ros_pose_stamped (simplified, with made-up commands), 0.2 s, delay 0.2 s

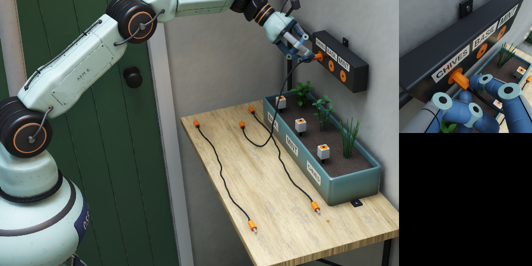R 730 224 283, 67 -47 -57, -73 -55 -41, 22, tips 0 28 101, 13 7 147, -13 7 147. Camera 402 -1213 985, 0 84 -54, 99 -6 -8
pose: {position: {x: 0.7296, y: 0.2244, z: 0.2834}, orientation: {x: 0.749, y: -0.476, z: 0.461, w: 0.021}}
gripper: {position: 0.0219}
thumb: {thumb_x: 0.0000, thumb_y: 0.0279, thumb_z: 0.1007}
index: {index_x: 0.0126, index_y: 0.0068, index_z: 0.1473}
middle: {middle_x: -0.0128, middle_y: 0.0071, middle_z: 0.1472}

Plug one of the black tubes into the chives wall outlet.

pose: {position: {x: 0.7137, y: 0.2303, z: 0.2995}, orientation: {x: 0.736, y: -0.507, z: 0.448, w: 0.003}}
gripper: {position: 0.0153}
thumb: {thumb_x: 0.0000, thumb_y: 0.0287, thumb_z: 0.1017}
index: {index_x: 0.0075, index_y: 0.0058, index_z: 0.1442}
middle: {middle_x: -0.0062, middle_y: 0.0053, middle_z: 0.1442}
